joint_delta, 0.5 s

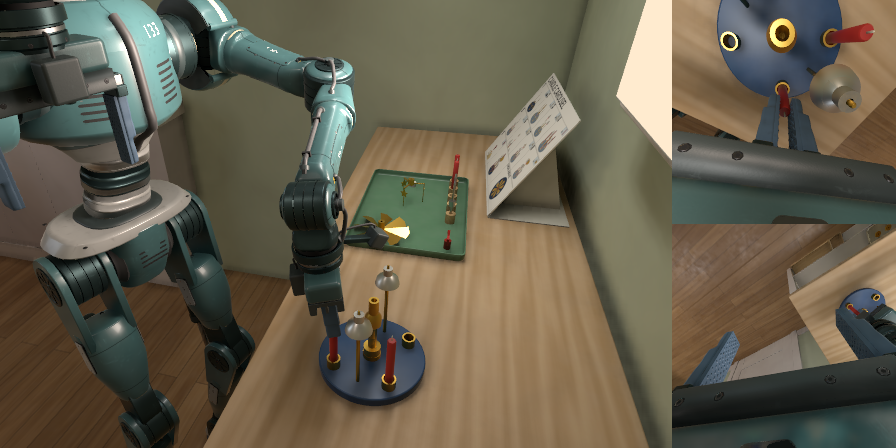R joints 129 56 -100 115 -61 101 -120, 361 -229 404, 0 0 -100, 0 100 0, 110. L joints 82 3 -100 66 79 -79 -76, 523 -15 106, 10 7 -99, 62 -78 0, 11. Torso joints 495. Base. Camera 815 -423 598, -48 70 -53, 83 56 -1

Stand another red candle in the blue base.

L499500499499499501500511 B500500500
